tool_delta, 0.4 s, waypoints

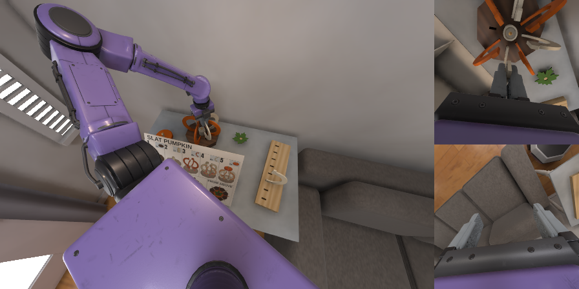R 564 240 -263, 0 100 0, -77 0 64, 94. L -64 569 453, 0 100 0, 86 0 51, 9. Base. Head 40 60. Camera 761, 0 87 50, 100 0 0

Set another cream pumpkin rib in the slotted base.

R500500500 L499500505500500501491 B500500500
